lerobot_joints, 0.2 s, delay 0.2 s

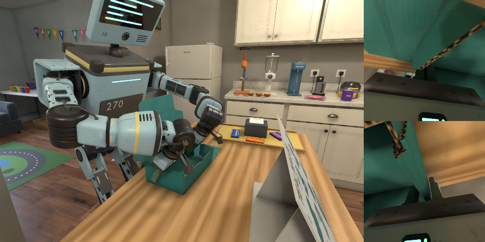R joints 98 27 -89 77 100 -103 48, 463 -172 884, -49 -4 -87, 6 -100 1, 26. L joints 94 16 -84 73 99 -99 63, 452 65 876, -48 -5 -88, 8 -100 1, 3. Torso joints 450. Base. Camera 860 -607 1274, -53 79 -30, 83 55 -1
{"right_j1.pos": 97.6, "right_j2.pos": 27.5, "right_j3.pos": -89.1, "right_j4.pos": 77.0, "right_j5.pos": 100.4, "right_j6.pos": -102.5, "right_j7.pos": 47.6, "right_grip.pos": 24, "left_j1.pos": 93.6, "left_j2.pos": 15.9, "left_j3.pos": -84.2, "left_j4.pos": 73.1, "left_j5.pos": 99.0, "left_j6.pos": -99.1, "left_j7.pos": 62.5, "left_grip.pos": 3, "t1.pos": 449.9, "forward.pos": 0.0, "left.pos": 0.0, "turn_left.pos": 0.0}

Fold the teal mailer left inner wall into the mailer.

{"right_j1.pos": 97.8, "right_j2.pos": 27.8, "right_j3.pos": -89.0, "right_j4.pos": 76.7, "right_j5.pos": 100.4, "right_j6.pos": -103.3, "right_j7.pos": 47.0, "right_grip.pos": 6, "left_j1.pos": 92.5, "left_j2.pos": 15.1, "left_j3.pos": -84.5, "left_j4.pos": 70.9, "left_j5.pos": 100.1, "left_j6.pos": -99.7, "left_j7.pos": 60.7, "left_grip.pos": 4, "t1.pos": 449.0, "forward.pos": -0.1, "left.pos": -0.1, "turn_left.pos": 0.0}
